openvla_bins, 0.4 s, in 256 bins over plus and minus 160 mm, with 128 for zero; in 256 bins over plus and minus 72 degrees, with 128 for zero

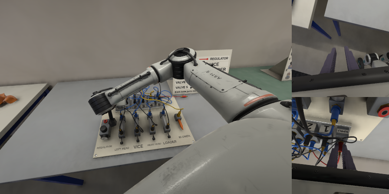R -168 18 576, -9 -1 100, -99 9 -9, 13. L -497 321 123, -17 45 88, 87 -35 35, 27. Base. Head -30 45. Camera 509, 0 -71 -71

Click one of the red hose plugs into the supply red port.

128 128 128 128 128 128 53 128 128 128 128 128 128 55 128 128 128 128 128
